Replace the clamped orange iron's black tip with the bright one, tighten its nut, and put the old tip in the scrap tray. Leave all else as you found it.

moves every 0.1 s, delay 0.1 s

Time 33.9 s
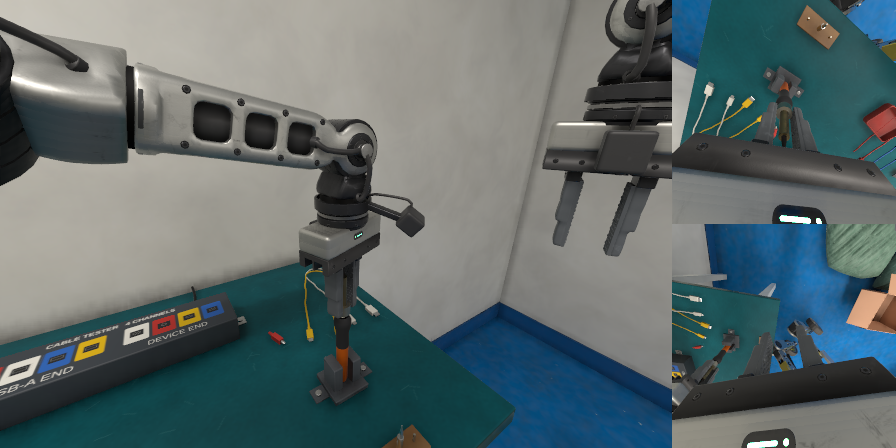C520 R570534322500600500582500443034e607497263 L503563333500600500454500411021e446497290

L500496499500447500500
L500496499500450500500
L500499500500468500500
hold
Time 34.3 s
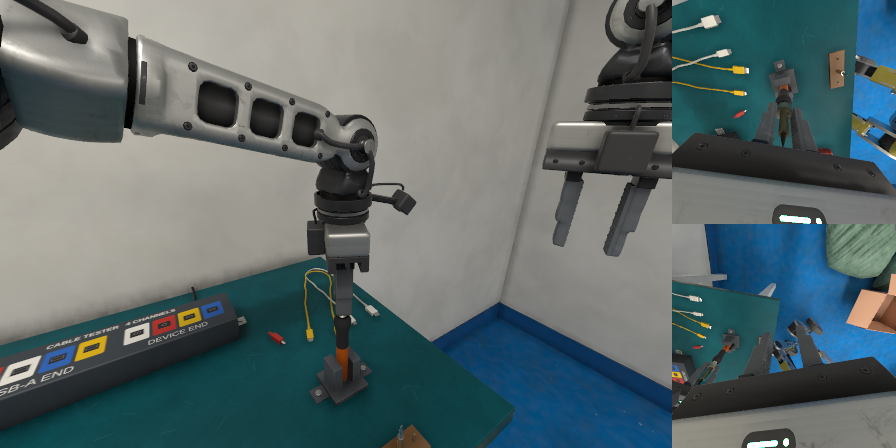C520 R570534322500600500582500443034e607498263 L503562333500600500519500402021e449493287

hold
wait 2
L500501500
hold
L500501500
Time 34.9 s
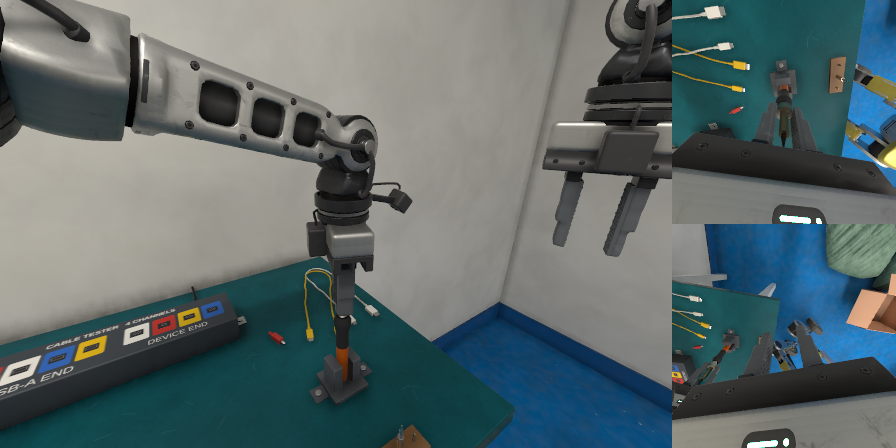C520 R570534322500600500582500443034e607498263 L503562333500600500520500402021e449493287

hold
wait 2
L500495500
L500488500
L500478500
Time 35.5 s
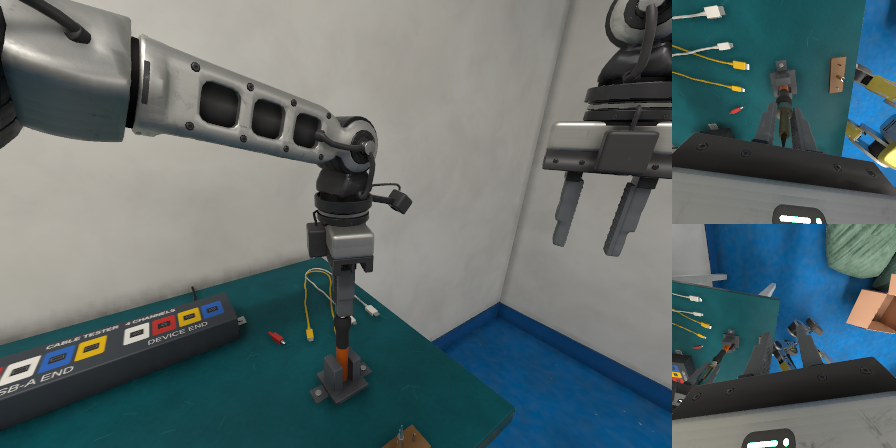C520 R570534322500600500582500443034e607498263 L503562333500600500519500402021e449493286

L500471500
L500468500
L500469500
L500475500
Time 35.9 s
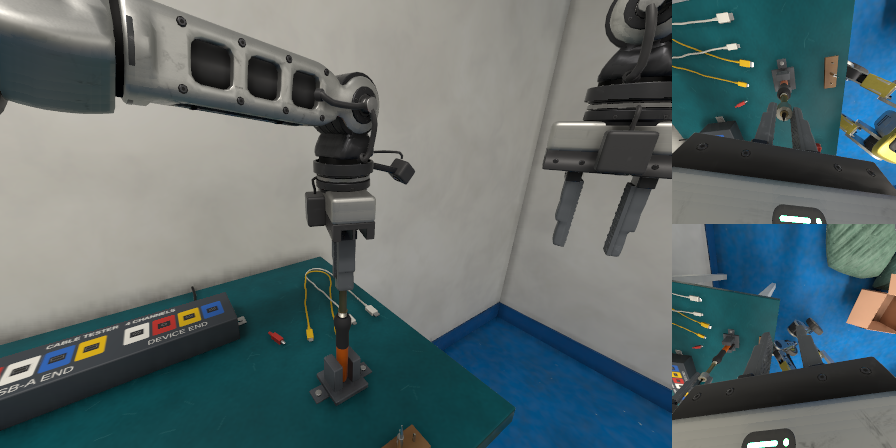C520 R570534322500600500582500443034e607498263 L503549333500600500519500402021e450490284

L500482500
L500490500
hold
hold
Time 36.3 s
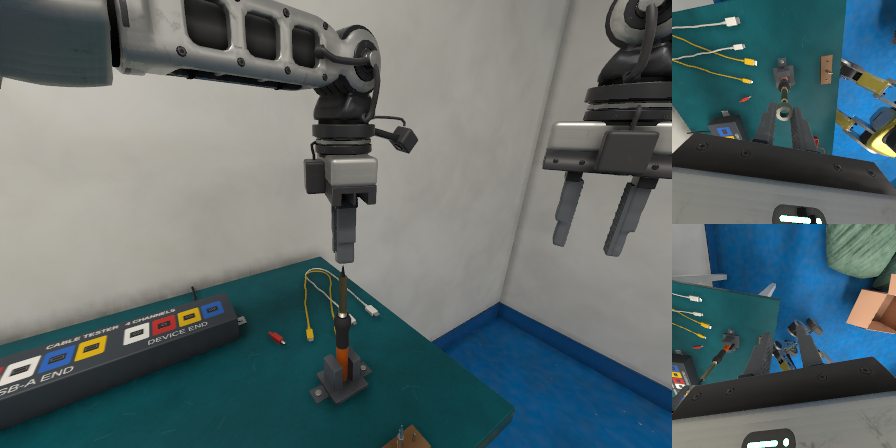C520 R570534322500600500582500443034e607498263 L503542333500600500519500402021e451489283

hold
L490501500500504500500
L479500500500509500500e484496496
R497500501 L469499500500513500500e475495495
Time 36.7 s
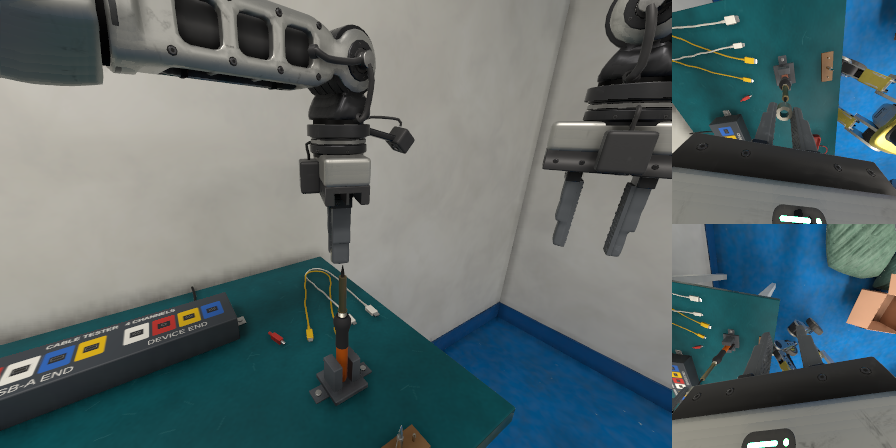C520 R570534322500600500582500443034e607497263 L498542333500600500513500401021e447488282

R492500501 L464500500500516500500
R477501504 L461504500500518500500
R463502506e479489514 L460510500499518500500
R453502508e471486517 L461520500499517501500
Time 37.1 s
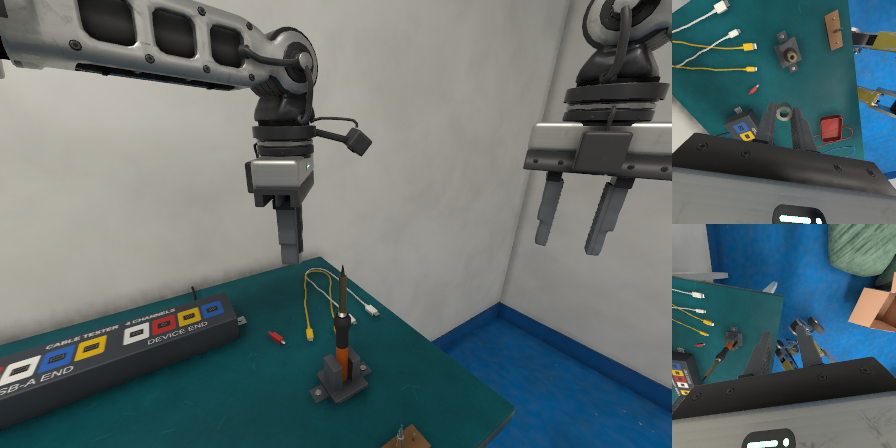C520 R563534323500600500582500443034e605496265 L484543333501600500491500400021e436488281

R448502509e467487520 L463530500500516501500
R445503510e464490522 L469538500500514500500e465519505
R445503510e461492521 L473543500500512500500e468524507
R446503510e459495520 L475546501500511500500e474522505
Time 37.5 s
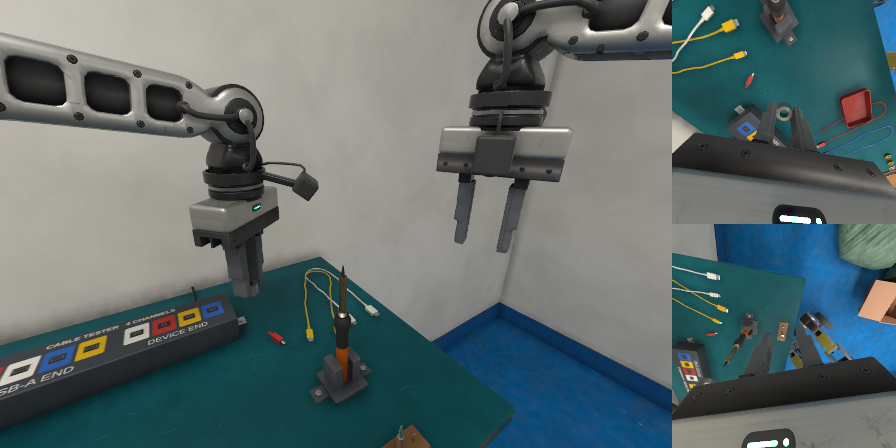C520 R540536327500600500582500443034e591491274 L470557333500600500469500405021e421493281

R446502509e458497519 L475545500500511500500e475524505
R446502509e455500518 L475545500500511500500e474529506
R446504509e454503516 L476545500500511500500e477529504
R453510508e459506514 L479544500500510500500e479530504
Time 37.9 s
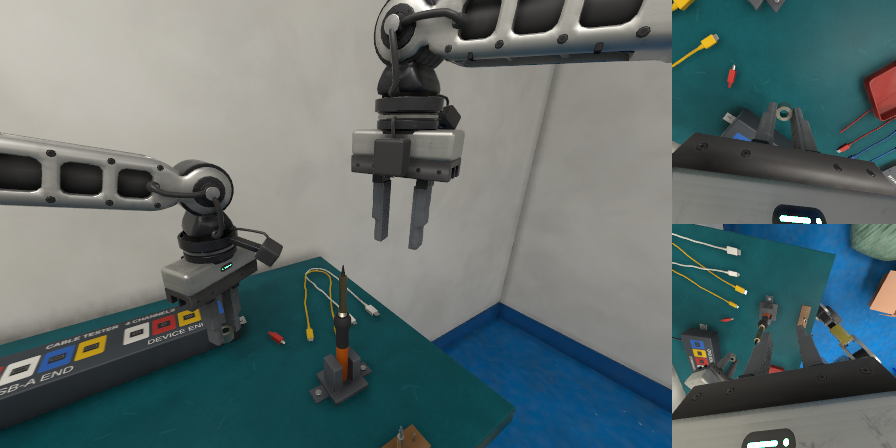C520 R517536331500600500582500443034e572489282 L459577333500600500453500412021e410504284

R462517507 L483540500500508500500e484527504
R477525504 L490533500
R491529502 L497525500
R499530500 L500516500
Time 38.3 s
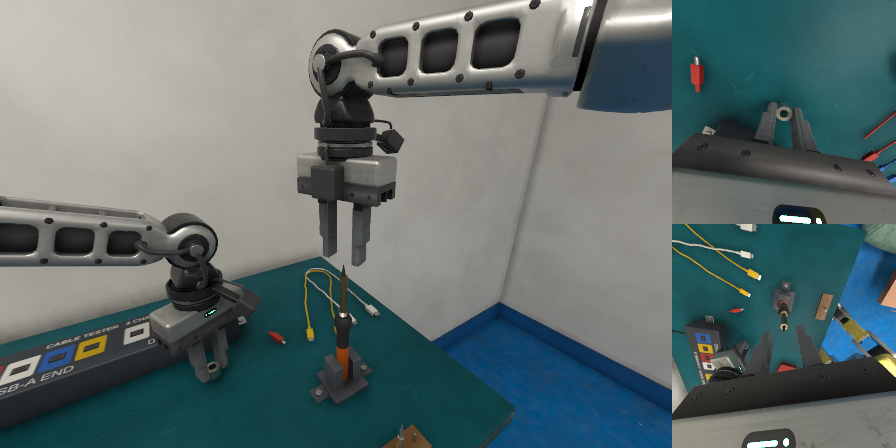C520 R503545333500600500582500443034e558493287 L453593333501600499445500416021e403515286

R501529500 L500510500500501500500
R500525500 L500504500
R500520501
R501511501
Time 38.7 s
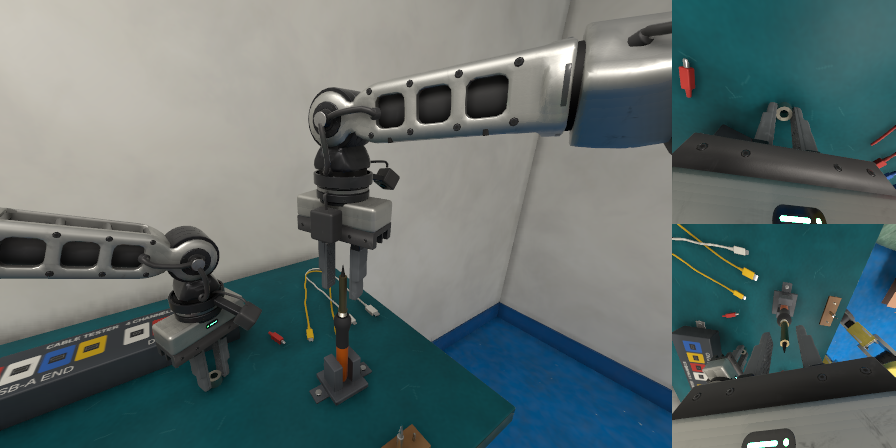C520 R503557333500600500582500443034e560496290 L453596333500600500444500417021e403517287

R501504500
hold
hold
R500500500500500500490
R500500500500500499466
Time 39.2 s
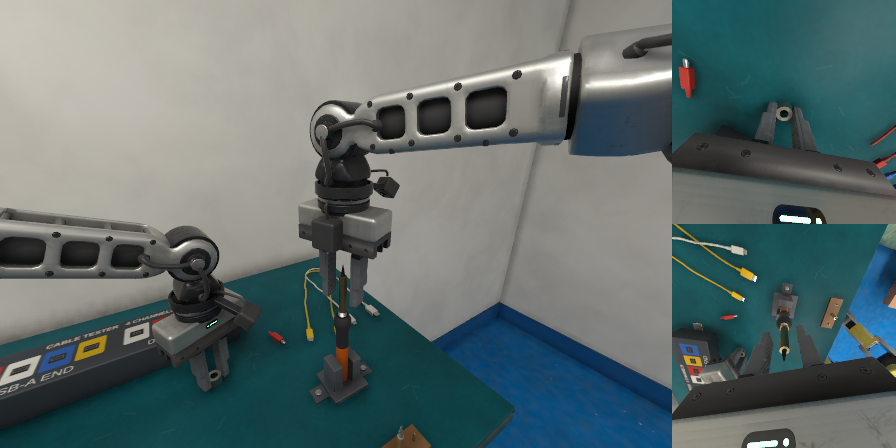C520 R503559333500600500582500443034e561497290 L453596333500600500444500417021e403517287

hold
R500500500500500500500
hold
R500499500
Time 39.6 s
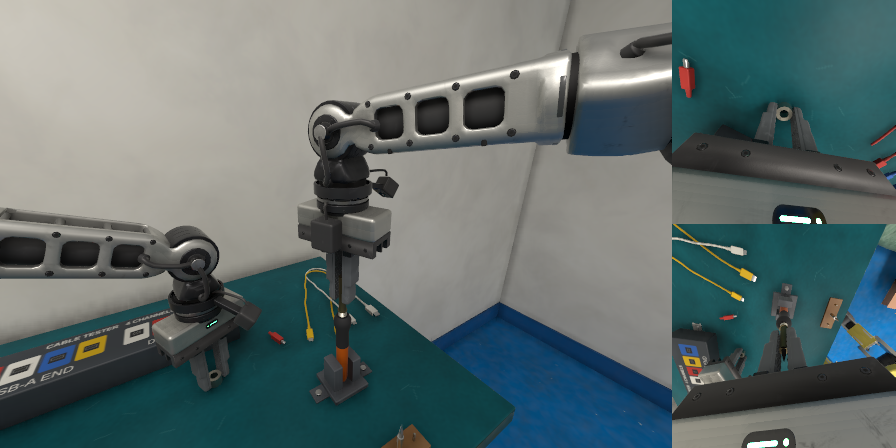C520 R503559333500600500582500443010e560497290 L453596333500600500444500417021e403517287

R500494500
R500488500
R500479500e496492494
R499471500e494490492 L500502500500499500513
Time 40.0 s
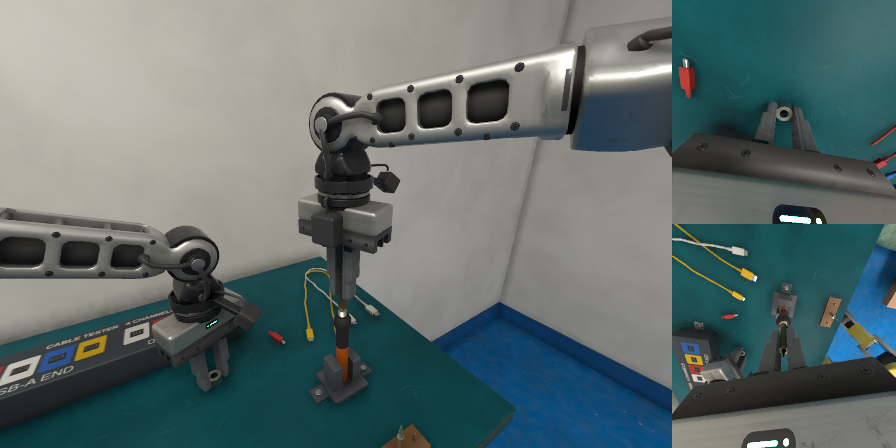C520 R503556333500600500582500443010e560497290 L453596333500600500444500417021e403517287

R500466500e494490493
R500465500e493492494 L500501500500500500500
R501465501e492493494 L500490500
R506466502e494494494 L501478500
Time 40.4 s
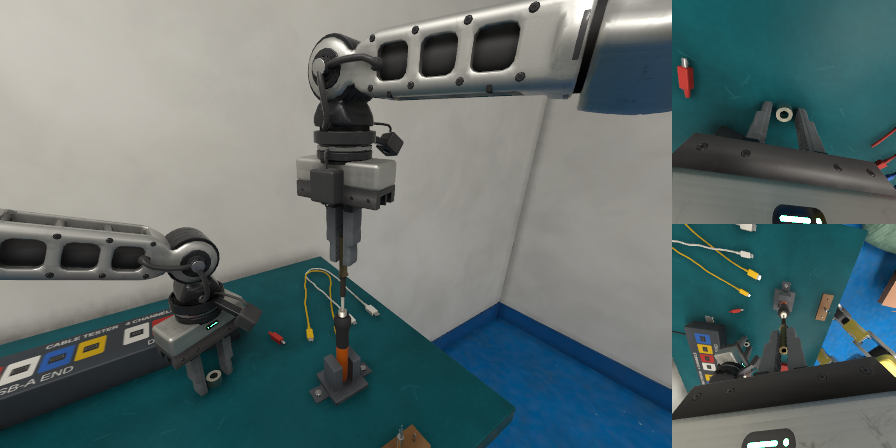C520 R503542333500600500582500443010e558493287 L453597333500600500445500417034e403517287

R521476507e506496497 L507465500
R536489513e519500499 L515457500
R546498517e526503501 L521453500
R548502518e527505501 L523452500
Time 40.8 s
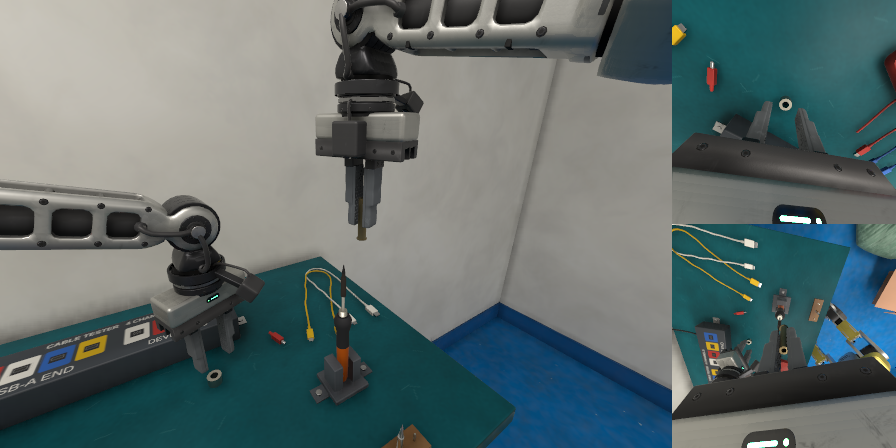C520 R511532336500600500582500443010e560491285 L456583333501600500445500417034e405511285

R547504518e525506501 L523451500
R547504518e522507501 L523451500
R548504518e520508501 L523452500
R548503517 L524452500
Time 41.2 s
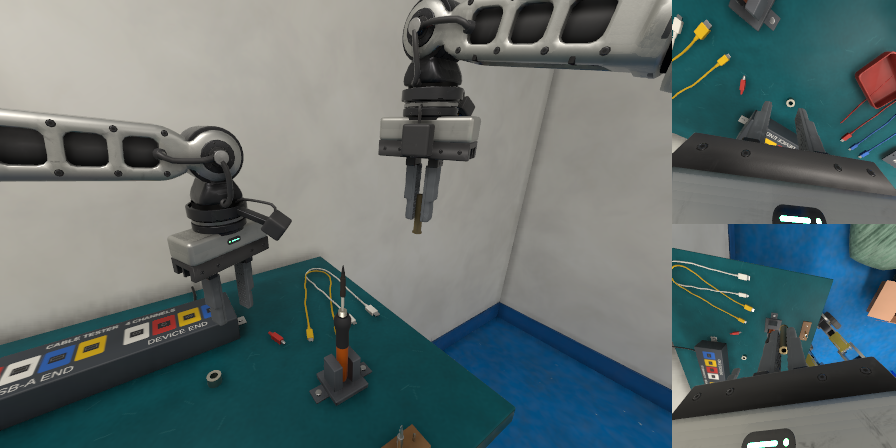C520 R532533344500600500582500443010e571494286 L466562333500600500445500417034e412503285

R547503517 L527454500
R545503517 L531458500
R538502514 L539469500
R530502511 L546480500
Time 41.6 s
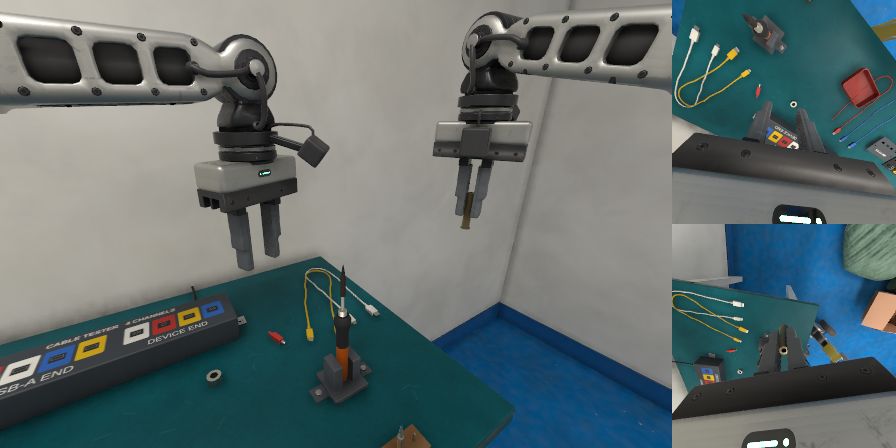C520 R552534352500600500582500443010e578498287 L477542333500600500445500417034e424496285

R519501507 L550493500
R509501504 L547504501
R503500502 L534516500
L519525500
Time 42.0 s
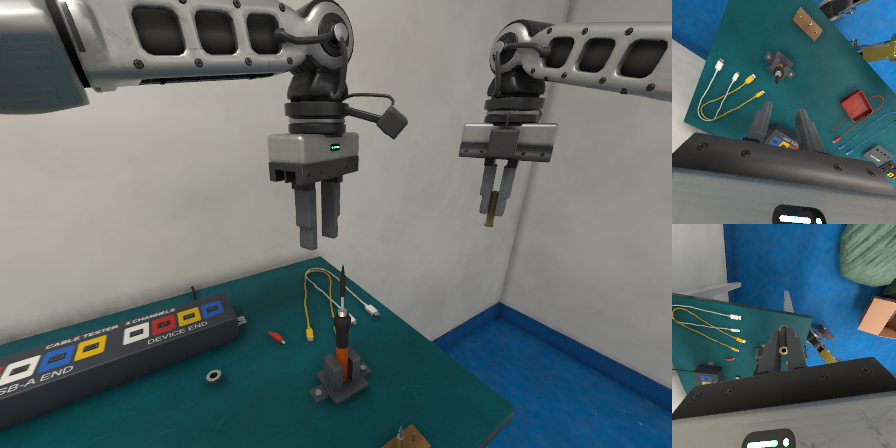C520 R561535355500600500582500443010e579500288 L498538333500600500445500417034e443495288

L507529500
L502528500
L499523501e496503503
L499519500
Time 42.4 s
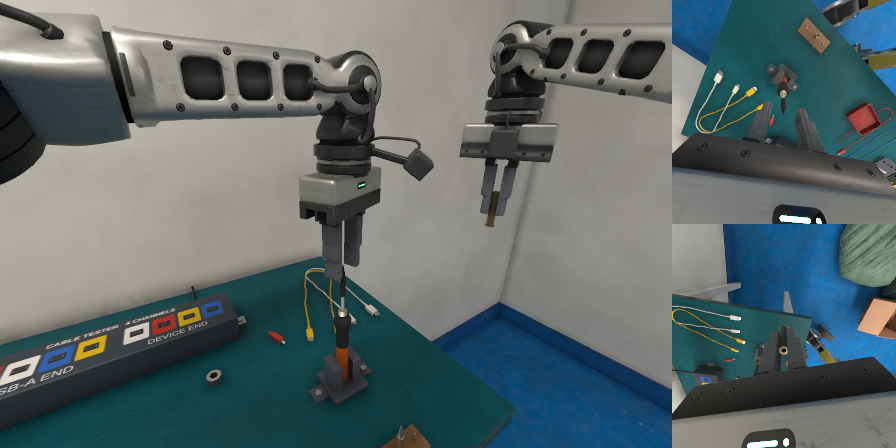C520 R561535355500600500582500443010e579500288 L503550333500600500445500417034e444499291

L500511500
hold
hold
hold
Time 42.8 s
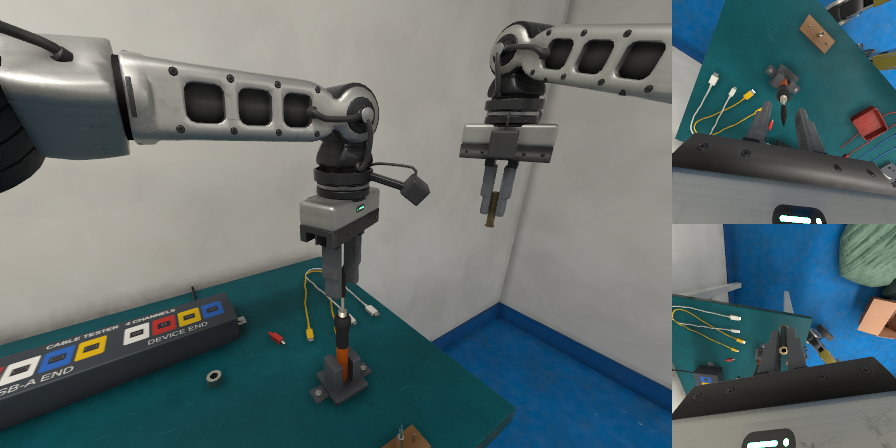C520 R561535355500600500582500443010e579500288 L503555333500600500445500417034e444499291

hold
L500499500500500500488
L500499500500500500466
hold
hold
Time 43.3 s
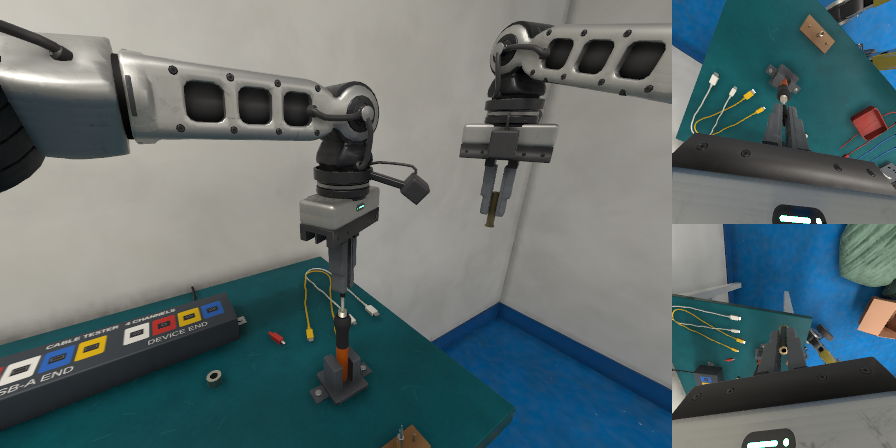C520 R561535355500600500582500443010e579500288 L503554333500600500445500417007e444499291

hold
L500499500
L500495500
L500488500
L500480500
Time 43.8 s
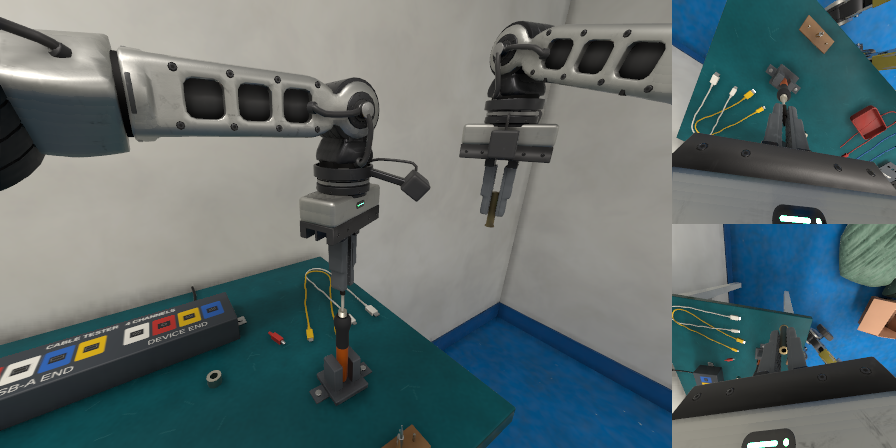C520 R561535355500600500582500443010e579500288 L503553333501600500445500417007e444499291

L498475498
L491479491498502498500
L483489482495503495500
L474504473492504493500
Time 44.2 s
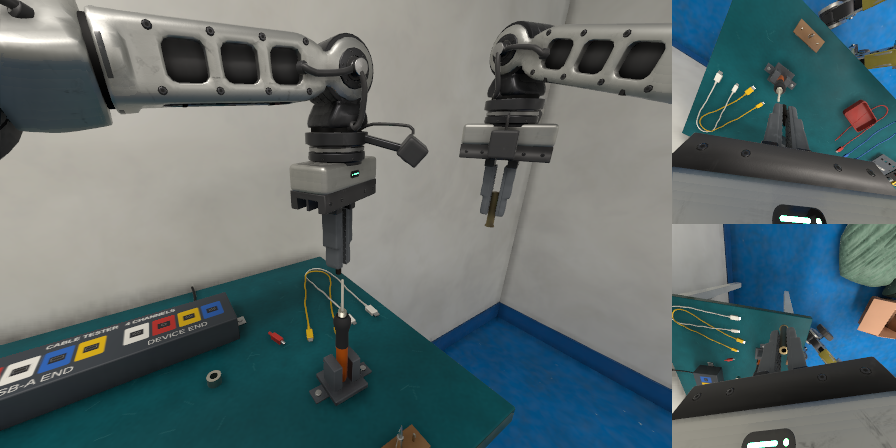C520 R561535355500600500582500443010e579500288 L500544331503600498443500418007e443496289

L469515467490506491500
L467520464489506490500
L467521464489506490500
L467521464490506490500
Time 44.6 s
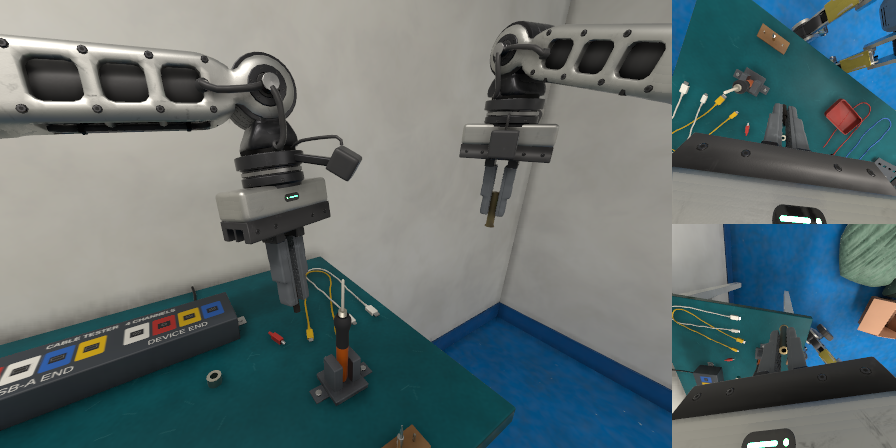C520 R561535355500600500582500443010e579500288 L487550316515597483437497423007e422499287

L466521465490506489500
L466521465490506489500
L467520465491506489500
L468521466491505490500
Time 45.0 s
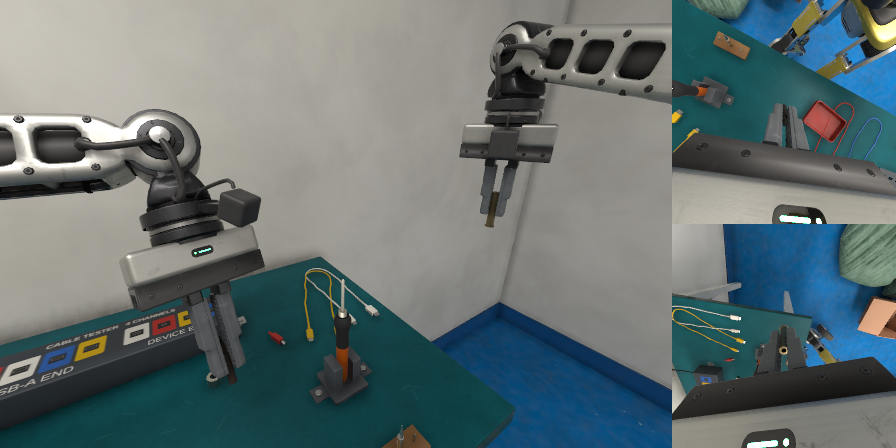C520 R561535355500600500582500443010e579500288 L473559301529590468429498429007e400510280

L468523467492504492500
L470525470494504494500e470523470
L473527474497503496500
L476529477499501498500
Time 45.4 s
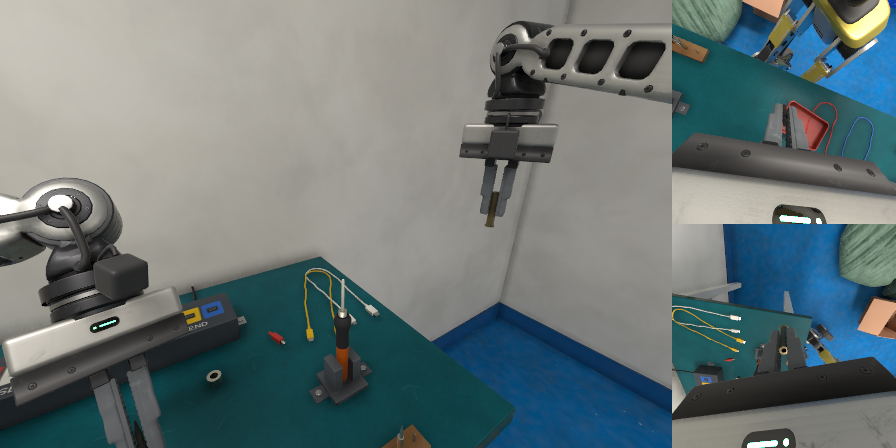C520 R561535355500600500582500443010e579500288 L458571286538582458425500434007e381524264

L478530480
L483524485
L488516490
L494508495
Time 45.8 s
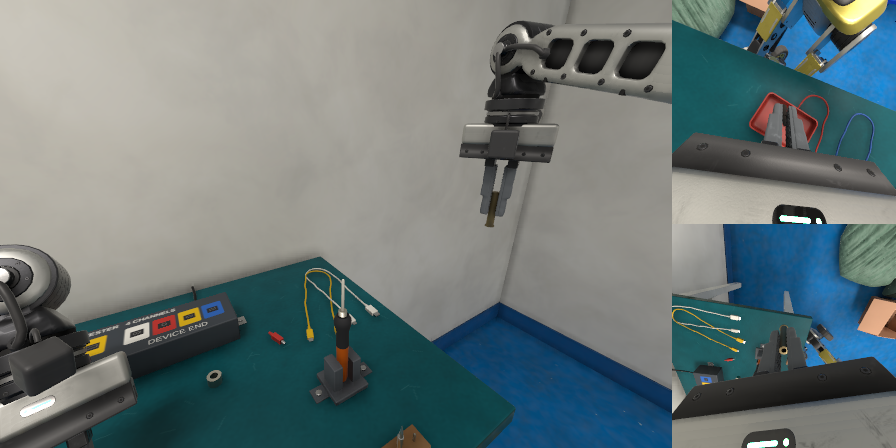C520 R561535355500600500582500443010e579500288 L451581279538582457425500434007e377531256

hold
hold
hold
hold
L499507500
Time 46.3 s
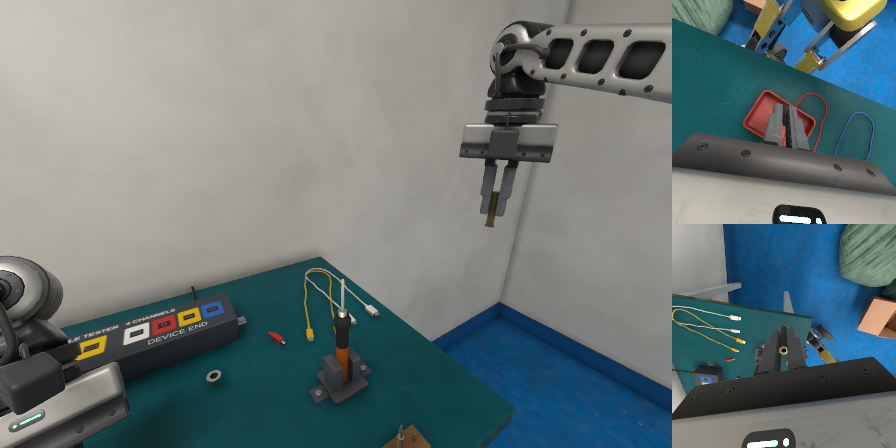C520 R561535355500600500582500443010e579500288 L450582279538582457425500434007e376532254

L499514500
L498519500
L498520500
L498518499
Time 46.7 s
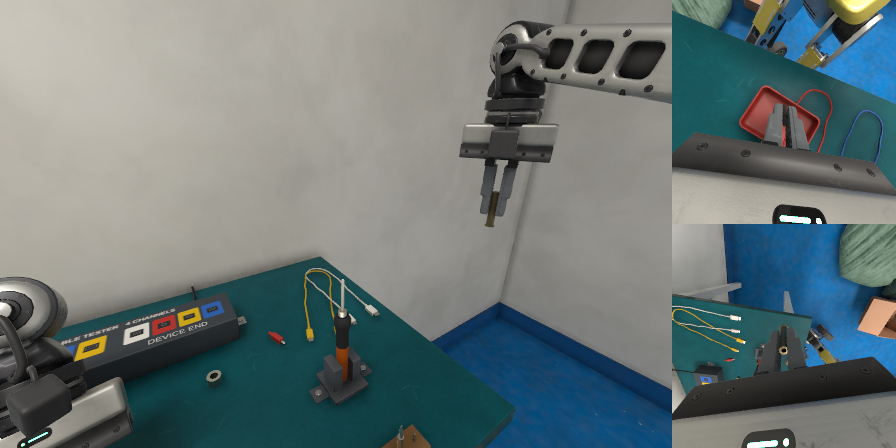C520 R561535355500600500582500443010e579500288 L450588279538582457425500434007e376533255

L499515500500500500515
L500509500
hold
hold
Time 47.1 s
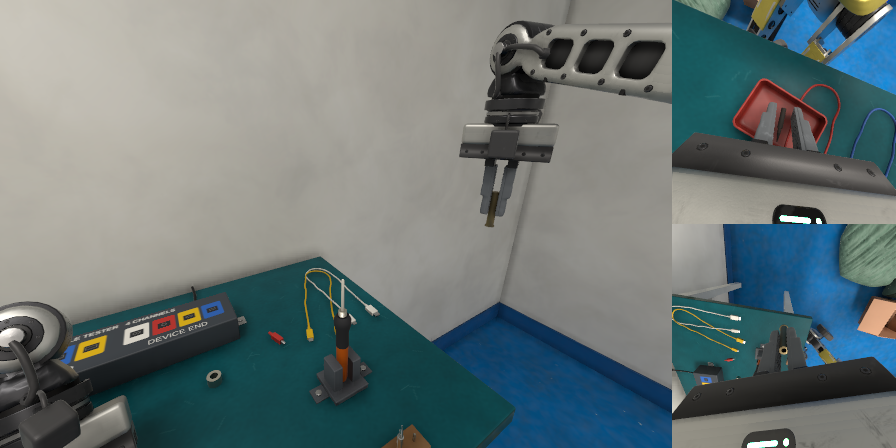C520 R561535355500600500582500443010e579500288 L449593279538582457425500434022e376535255

hold
hold
hold
L499490500
